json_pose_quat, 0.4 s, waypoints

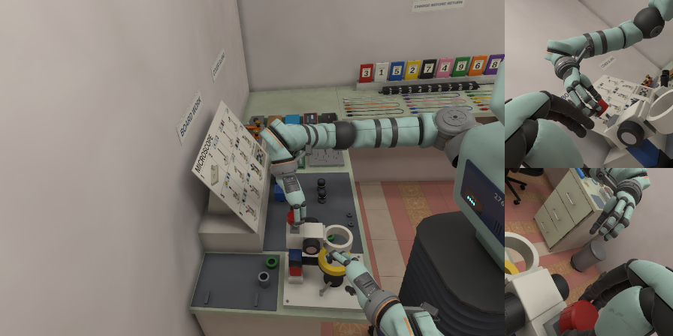R 558 -36 1089, 6 -3 -100, -17 98 -4, 28, tips 14 18 104, 18 58 105, 3 59 105. L 486 127 1071, 27 -58 -77, -31 70 -64, 54, tips 12 -6 105, 17 -73 105, 3 -73 105. Base. Camera 623 505 1681, 3 -79 -62, -99 5 -12
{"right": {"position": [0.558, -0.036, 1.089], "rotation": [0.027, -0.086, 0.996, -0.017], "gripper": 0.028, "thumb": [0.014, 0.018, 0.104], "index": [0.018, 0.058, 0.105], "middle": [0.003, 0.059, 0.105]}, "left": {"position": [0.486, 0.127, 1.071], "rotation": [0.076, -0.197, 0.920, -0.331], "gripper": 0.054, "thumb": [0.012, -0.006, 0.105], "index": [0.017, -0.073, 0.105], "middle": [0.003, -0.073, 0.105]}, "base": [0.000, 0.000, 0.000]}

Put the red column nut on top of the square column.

{"right": {"position": [0.557, -0.036, 1.083], "rotation": [0.028, -0.086, 0.996, -0.018], "gripper": 0.014, "thumb": [0.014, 0.034, 0.101], "index": [0.017, 0.050, 0.103], "middle": [0.003, 0.054, 0.104]}, "left": {"rotation": [0.076, -0.197, 0.920, -0.330], "thumb": [0.013, -0.006, 0.105], "middle": [0.003, -0.072, 0.105]}}
